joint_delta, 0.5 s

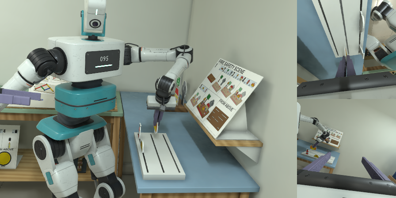R joints -30 33 79 113 -45 91 -63, 276 -422 344, 70 71 -7, 71 -68 21, 128. L joints 99 32 -112 110 -74 96 31, 321 204 115, -34 33 -88, -69 -72 -1, 4. Torso joints 326. Base. Camera 1070 -884 639, -57 77 -29, 78 62 9

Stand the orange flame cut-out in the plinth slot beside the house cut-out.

R500499500500499500499500 L592823486680410500372496 B500500500
